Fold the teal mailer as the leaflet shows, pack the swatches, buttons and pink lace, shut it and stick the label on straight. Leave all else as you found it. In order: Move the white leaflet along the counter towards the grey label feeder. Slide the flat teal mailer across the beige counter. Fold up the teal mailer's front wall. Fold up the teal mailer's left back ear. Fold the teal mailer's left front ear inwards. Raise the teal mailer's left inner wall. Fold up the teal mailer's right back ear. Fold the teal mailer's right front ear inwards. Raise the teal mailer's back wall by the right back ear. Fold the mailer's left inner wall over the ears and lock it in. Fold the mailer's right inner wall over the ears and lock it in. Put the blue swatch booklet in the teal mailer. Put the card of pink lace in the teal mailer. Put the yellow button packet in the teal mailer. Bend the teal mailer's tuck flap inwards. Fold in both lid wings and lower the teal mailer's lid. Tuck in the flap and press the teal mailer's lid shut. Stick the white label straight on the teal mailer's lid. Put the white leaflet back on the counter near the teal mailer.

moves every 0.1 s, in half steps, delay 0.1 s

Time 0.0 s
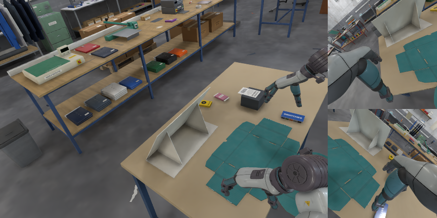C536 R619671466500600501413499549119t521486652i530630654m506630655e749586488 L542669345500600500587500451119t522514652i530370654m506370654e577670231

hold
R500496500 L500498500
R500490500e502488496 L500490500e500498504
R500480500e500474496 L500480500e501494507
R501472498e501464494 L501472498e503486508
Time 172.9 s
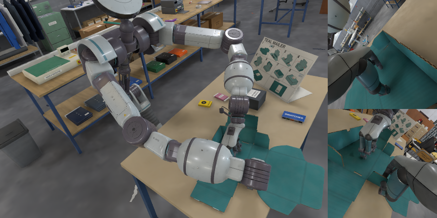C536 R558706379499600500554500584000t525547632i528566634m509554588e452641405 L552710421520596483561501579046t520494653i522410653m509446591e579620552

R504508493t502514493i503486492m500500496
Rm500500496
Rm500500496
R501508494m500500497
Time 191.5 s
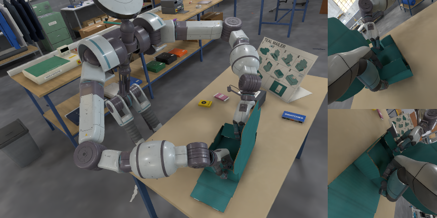C536 R537706393536590476556500583000t524547632i528566635m509556579e396658397 L565697445504600493545504589033t520478654i522406655m509444579e584611577

L497518489534500482500
L498526495537498481500
L501532498539496482500e491468412
L502522496531496484500t503465490i504529493e491470430
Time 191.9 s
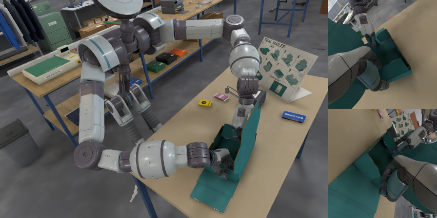C536 R537706393536590476556500583000t524548632i528566635m509556579e396658397 L564699445514598512545483588031t521477654i522406654m509444579e584605565

L505526503524496488500t502467491i504531492e492484451
L507528508521496490500e492490458
L510530512521496490500
L510530512521496490500
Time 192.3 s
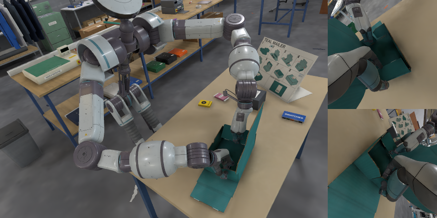C536 R537706393536590476556500583000t523548632i528566635m509556579e396658397 L564700444519596521543473586033t521479654i522407653m509444579e583602558

Rt505515492
hold
hold
L510526512512496495500
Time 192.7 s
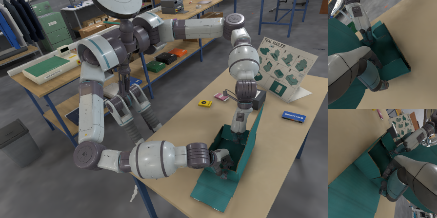C536 R537706393536590476556500583000t523548632i528566635m509556579e397658397 L564700444519596521542473586033t521478654i522407653m509444579e583602558

Rt506516492i503484490 L511522513503496499500
R503514499 L512516515493498505500
R503510499 L511508514485500508500
R505508498 L509504514477500510500
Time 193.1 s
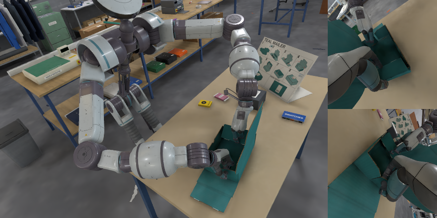C536 R537706393536590476556500583000t523547632i528566635m509556579e397658397 L564700445514598514543481588030t521475653i522405654m509444579e583604564

R506506496 L508498511473500513500e502526566
L507492508469500516500e498530569
L505490507468500515500
R501506498 L504490505471500512500
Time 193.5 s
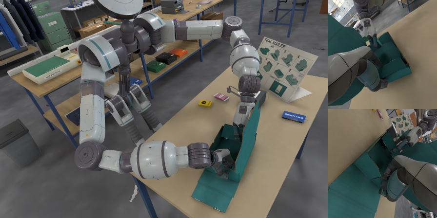C536 R538706393535591476556500583000t524548632i528566635m509556579e397658397 L565698446503600491545507589029t520473652i522402655m509444579e583613581

L503494504479498510500
L502496501488498505500
L498500499
L497502496500500500500
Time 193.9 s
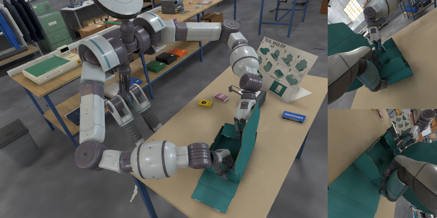C536 R538706392535591476556500583000t524547632i528566635m509556579e397658397 L566697447498598480544519588031t520474652i522402655m509444579e582617586

L497502496504500497500
L495502493509498496500
L494504490510498494500
L495504493506498496500
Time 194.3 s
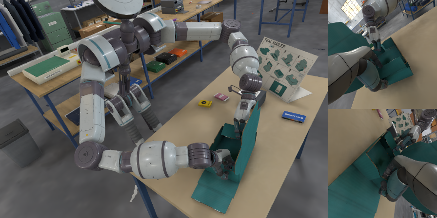C536 R538706392535590476556500583000t524547632i528566635m509556579e397657397 L565697446499599484544515588031t521475653i522403655m509444579e583615584

L499506497
hold
hold
hold
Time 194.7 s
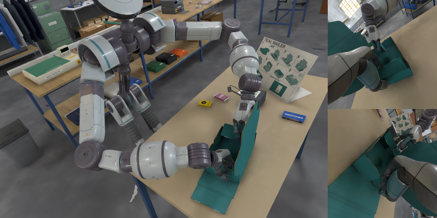C536 R538706392535590476556500583000t524547632i528566635m509556579e397657397 L565697445500599485544514589032t521476653i522404655m509444579e583614582

R502504501
R503502499
R504500500
R504498500
hold
